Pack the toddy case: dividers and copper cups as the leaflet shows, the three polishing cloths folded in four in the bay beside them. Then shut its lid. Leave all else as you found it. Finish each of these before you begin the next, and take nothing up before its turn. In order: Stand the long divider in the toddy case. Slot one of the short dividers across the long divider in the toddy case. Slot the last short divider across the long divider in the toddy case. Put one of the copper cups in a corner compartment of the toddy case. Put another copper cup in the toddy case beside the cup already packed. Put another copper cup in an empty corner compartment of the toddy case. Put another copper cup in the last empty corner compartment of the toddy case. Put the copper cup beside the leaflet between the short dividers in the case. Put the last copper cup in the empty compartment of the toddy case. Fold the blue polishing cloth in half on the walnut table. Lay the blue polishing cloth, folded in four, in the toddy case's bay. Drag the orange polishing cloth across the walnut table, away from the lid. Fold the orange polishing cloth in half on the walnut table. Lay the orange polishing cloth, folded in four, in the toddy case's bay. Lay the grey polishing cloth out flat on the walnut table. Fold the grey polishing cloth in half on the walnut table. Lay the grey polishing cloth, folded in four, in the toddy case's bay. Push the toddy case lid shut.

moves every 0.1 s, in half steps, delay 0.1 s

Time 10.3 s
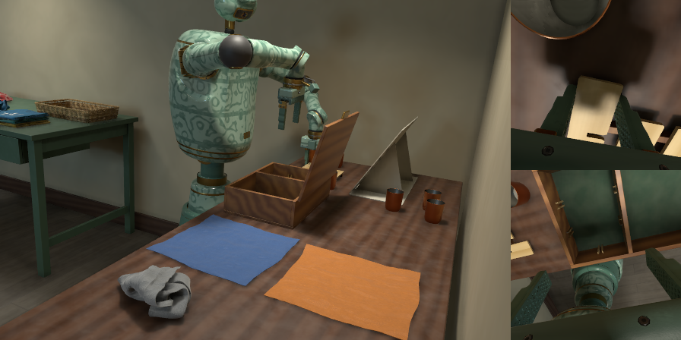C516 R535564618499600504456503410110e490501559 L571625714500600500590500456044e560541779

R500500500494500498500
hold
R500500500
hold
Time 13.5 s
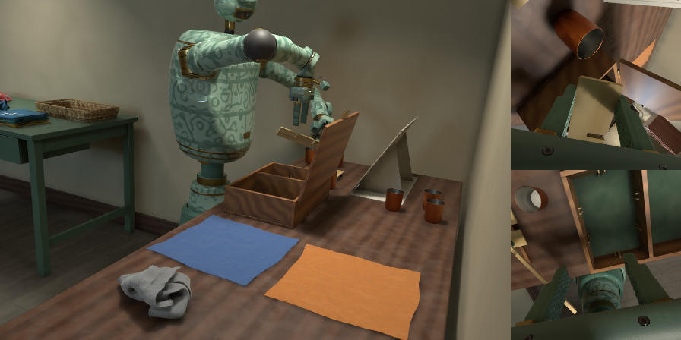C516 R545564631499600500456500410059e505498571 L570590658493551414532420450044e562544774

R507498511500500497496 L496480452472520489500
R507498511 L496480452472520489500
R505498510500500500496 L493480452472520489500
R507500511 L495480454472520489500
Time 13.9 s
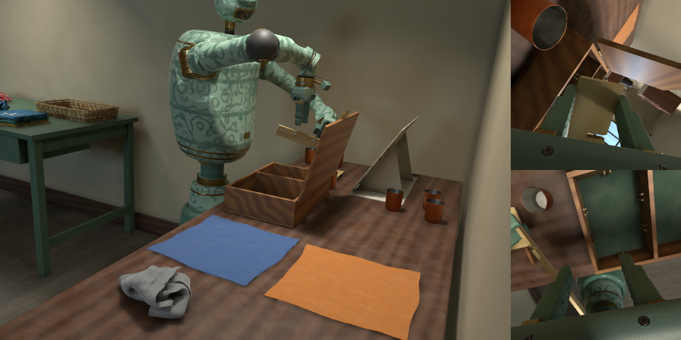C516 R546564633500600500456500410051e506498573 L570587647483534408520409463044e561554767

R508500509500500500497 L496480455472520489500
R508500509 L496480455471520491500
R507498511500500500496 L495480454472520489500
R507498511 L495480454472520489500
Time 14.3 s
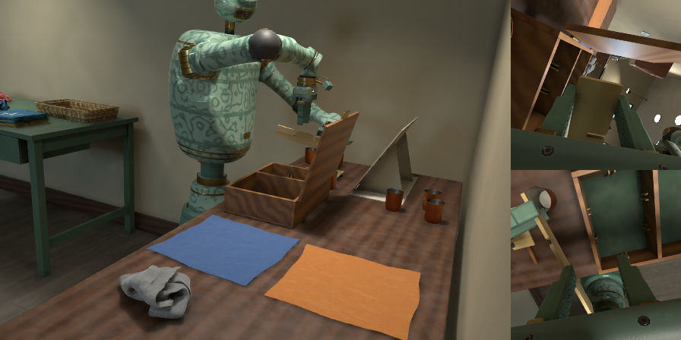C516 R548564635499600500456500410044e508498575 L569583638471517406509403479044e558564756

R507500511500500500497 L495480456474518491500
R506500508 L496482462475516492500
R505500507 L496484468480514493500
R503498505 L497488476485510493500
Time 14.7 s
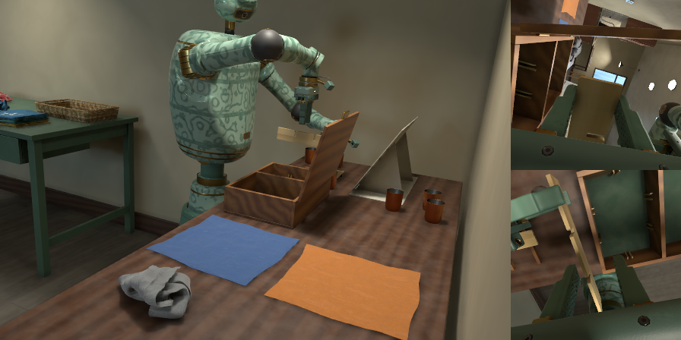C516 R550564637499600500456499410041e510498577 L568579629460503408502400496044e557569743

R500498506 L499492483491506495500
L499496492496504499500
R499500502
hold
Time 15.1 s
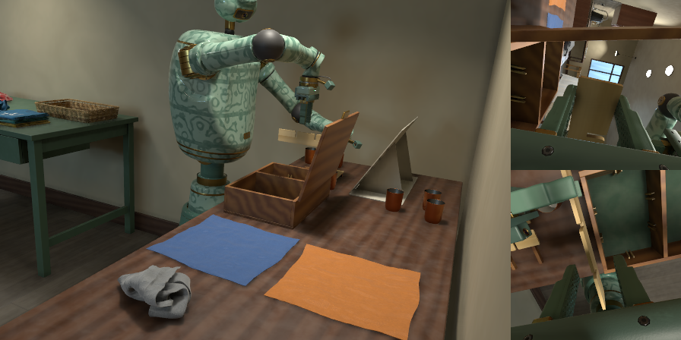C516 R550564638499600500456500410041e510498577 L568578627457499410500400500044e557569739

hold
R502506501500498500496
R505514504500498500491
R508522506
R508528506500500497496
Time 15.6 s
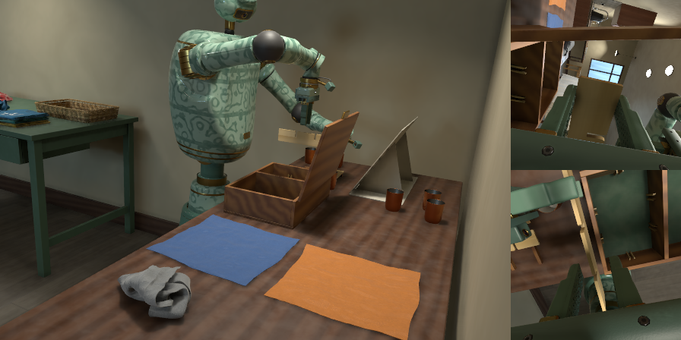C516 R551566638499600500457500410032e511500578 L568578627457500410500400500044e557569739

R508534506
R505534504500500500497
R503534503500500500500
R500532503
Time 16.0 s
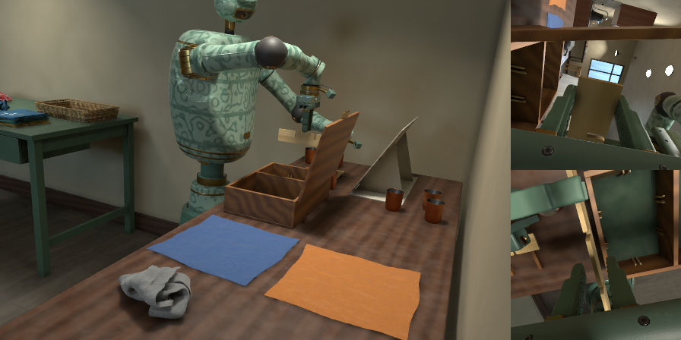C516 R552573639500600500457500410025e513505579 L568578627457500410500400500044e557569739

R499526502
R498518499
hold
hold
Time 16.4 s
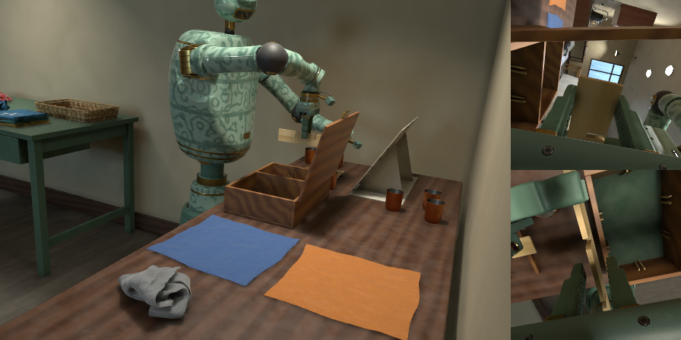C516 R552578639500600500457500410025e513507579 L568578627457500410500400500044e557569739

hold
hold
hold
R499498502
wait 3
R500500500500500500475
hold
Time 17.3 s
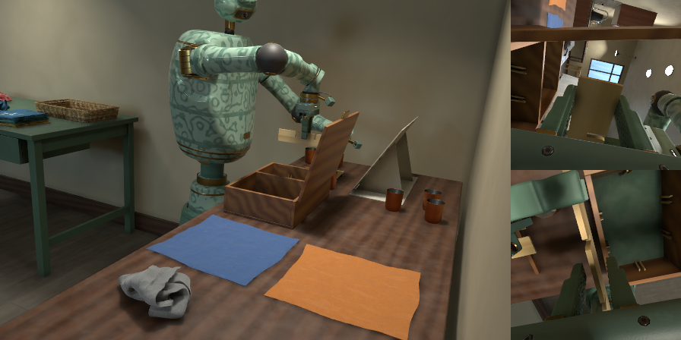C516 R552578639500600500457500410025e513507579 L568578627457500410500400500044e557569739

hold
R497498500
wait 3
L499500502498500499522
hold
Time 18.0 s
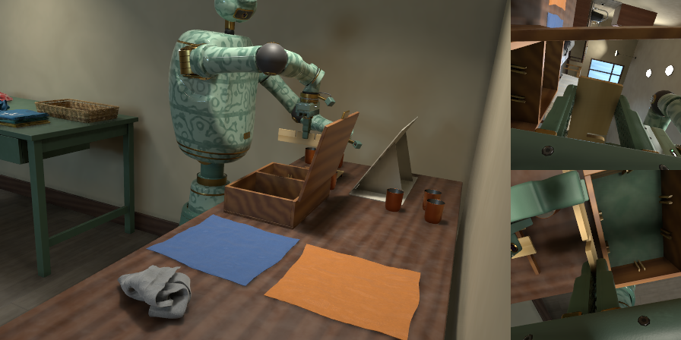C516 R552578639500600500457500410004e513507579 L568578627457500410500400500044e557569739

hold
hold
hold
hold
R498500499 L505498515
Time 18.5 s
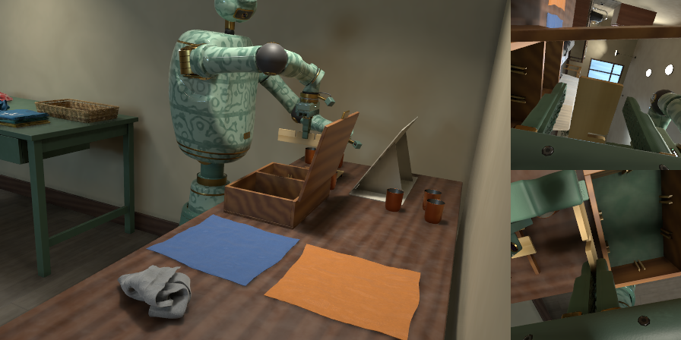C516 R552578639500600500457500410004e513507579 L568578627457499410500400501066e557569739

R497500495 L512500532502500501500
R495500490 L519502548504498501500
R492500488 L521502555506496502500
R492500485 L517506548513492503500
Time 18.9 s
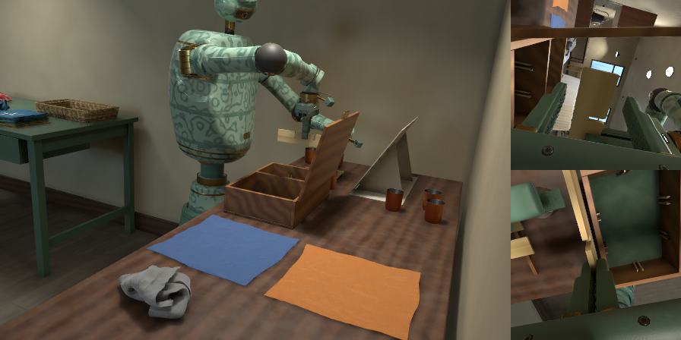C516 R551578638500600500457500410004e512507577 L572579636458501409501400498066e557568747

R490500484 L510512537522486508500
R490500484 L507516529526482509500
R490500484 L505518528528480511500
R490500484 L505516528528480511500
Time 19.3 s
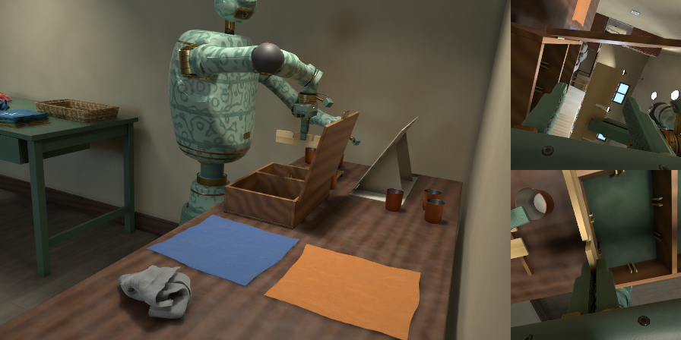C516 R549578634500600500457500410004e510507574 L574582643469515406508402482066e557564758

R490500484 L504516529528480511497
R490502484 L504516529529480509500
R491502482 L504518529529480509500
R490504484 L504516529528480511500
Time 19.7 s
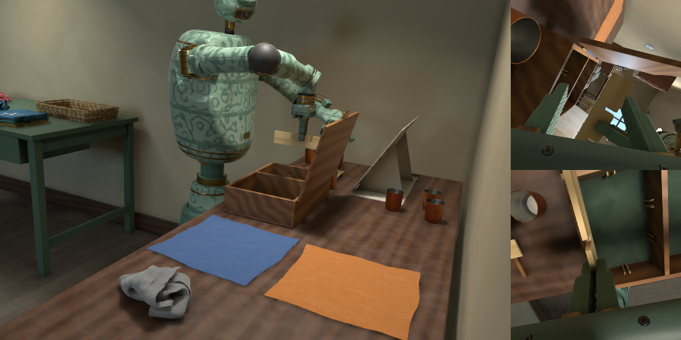C516 R548578631500600500457500410004e507508571 L575586649481532407518408464063e560555766

R492504485 L504518529528478511500
R492506485 L503518531528478511500
R493506486 L504516532528480511500
R493508486 L504516532528480511500
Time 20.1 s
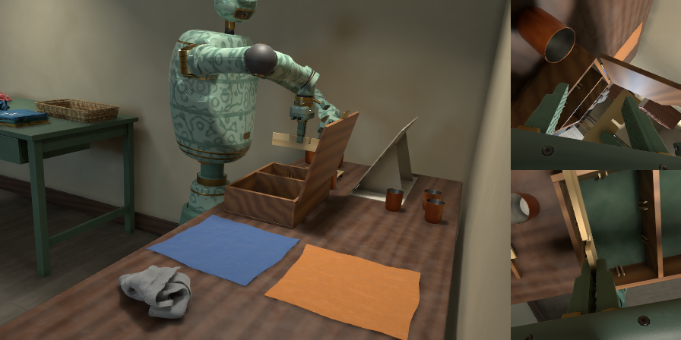C516 R546580627500600500457500410004e505509569 L576589655492549413531418451063e564543771

R492508488 L504516532528480511497
R492510488 L503518534528478511500
R492512488 L503516534528478511500
R493514489 L503516534529478509500
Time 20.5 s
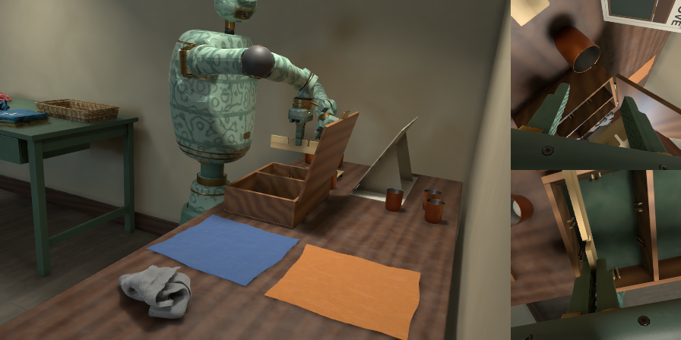C516 R545582625500600500457500410004e503510567 L576593662500565424544432442060e565538773

R493514489 L504514532529478509500
R493514489 L503516534528478511500
R493514489 L503516534528480511500
R495514490 L501514535528480511500e509482492
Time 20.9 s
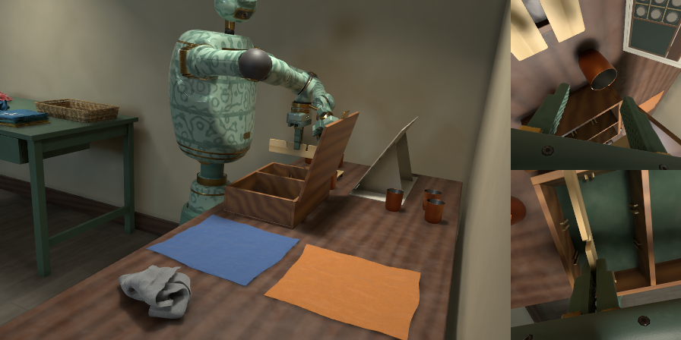C516 R544585623500600500457500410004e501512565 L578596669506579439558447437060e566536773

R495514490e491518492 L499514536528480511500
R496514492 L499514536528480511500
R495514493 L499514536528480511497
R497516495 L500514534528478511500
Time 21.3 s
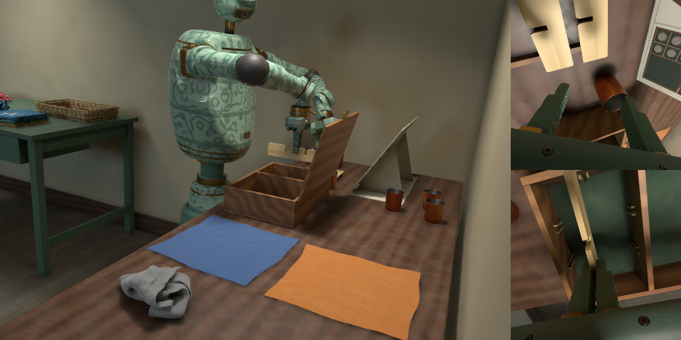C516 R543588621500600500457500410004e500515564 L578599677507590457570465438057e568533771

R495516496 L501514535529480509500
R497518497 L499514536529480509500
R498518499 L499512536528480511500
R500518500 L497512537528480511500
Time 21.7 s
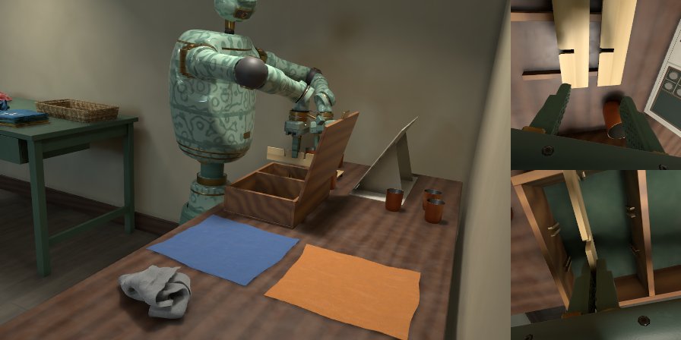C516 R542592620500600500457500410004e499518564 L578602684506597477581482444057e570531767

R500516500 L499510536528480511500
R500516500 L497510531523482509500
R499512502 L496508526520484507500
R499508502 L497504519516488506500
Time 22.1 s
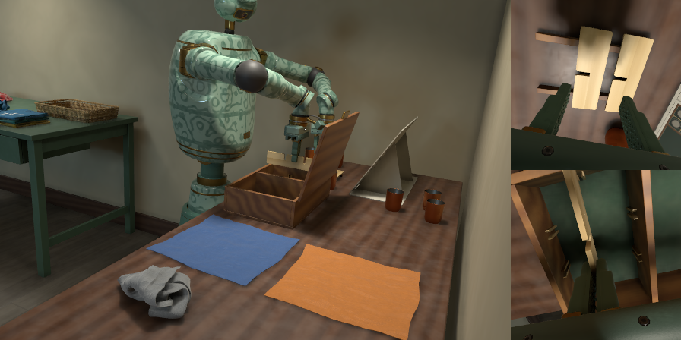C516 R543596620500600500457500410004e499520564 L578604691502600494588496453057e572530763

R498506499 L500502513512492505500
R498504499 L499502507
hold
hold
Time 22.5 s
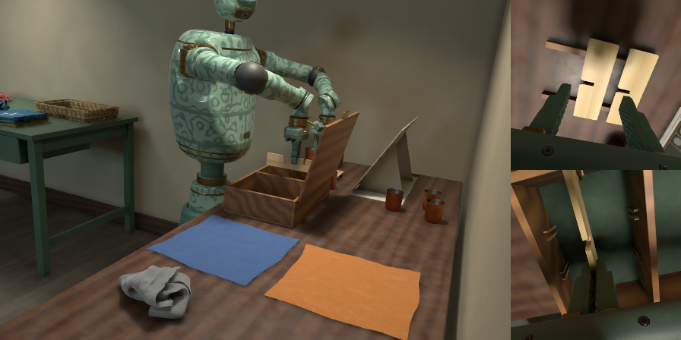C516 R542597620500600500457500410004e499521564 L578605693500600500590500456057e572529762

hold
R499502502
R499506502502502501500
R499510502
R499510502
R499510502
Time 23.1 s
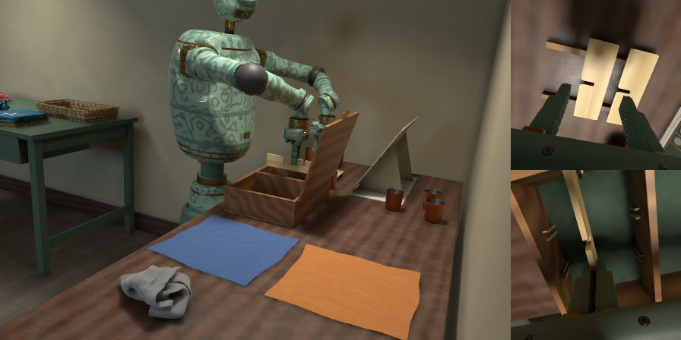C516 R542598620500600500456500410004e500522565 L578605692500600500590500456057e572529762

R500510500
R498512499
R498512499
R499512502
